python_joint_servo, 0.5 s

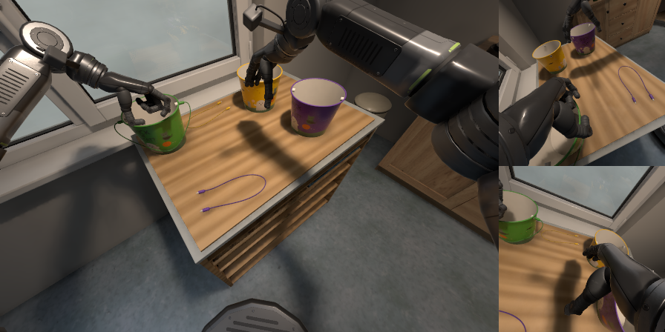R joints 117 7 -84 53 93 -63 23, 693 72 195, -12 21 -97, 87 50 0, 96, tips 15 -19 119, 21 107 123, 4 108 124, -12 109 120, -28 106 101. L joints 102 58 -65 69 117 -87 -28, 585 338 162, -25 -24 -94, -67 74 -1, 25, tips 17 -20 107, 16 -76 108, 6 -44 74, -10 -40 66, -22 -39 60. Torso joints 105. Base. Head 9 34. Camera 231 15 460, 61 12 -78, 14 -99 -4
right.servo_j([2.044, 0.114, -1.460, 0.932, 1.628, -1.094, 0.397])
right.gripper.move(0.096)
right.move_thumb(0.015, -0.019, 0.119)
right.move_index(0.021, 0.107, 0.123)
right.move_middle(0.004, 0.108, 0.124)
right.move_ring(-0.012, 0.109, 0.120)
right.move_little(-0.028, 0.106, 0.101)
left.servo_j([1.781, 1.018, -1.141, 1.204, 2.036, -1.517, -0.485])
left.gripper.move(0.025)
left.move_thumb(0.017, -0.020, 0.107)
left.move_index(0.016, -0.076, 0.108)
left.move_middle(0.006, -0.044, 0.074)
left.move_ring(-0.010, -0.040, 0.066)
left.move_little(-0.022, -0.039, 0.060)
torso.move(0.105)
base.move(0.000, 0.000, 0.000)
head.move(0.149, 0.601)

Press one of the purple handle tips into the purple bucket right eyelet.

right.servo_j([1.978, 0.278, -1.386, 0.783, 1.709, -1.032, 0.410])
right.move_thumb(0.015, -0.009, 0.124)
right.move_index(0.021, 0.105, 0.124)
right.move_middle(0.004, 0.106, 0.125)
right.move_ring(-0.012, 0.108, 0.121)
right.move_little(-0.028, 0.105, 0.101)
left.servo_j([1.678, 1.086, -1.096, 1.567, 2.067, -1.566, -0.871])
left.gripper.move(0.017)
left.move_thumb(0.017, -0.025, 0.106)
left.move_index(0.017, -0.065, 0.108)
left.move_ring(-0.010, -0.041, 0.066)
left.move_little(-0.021, -0.039, 0.060)
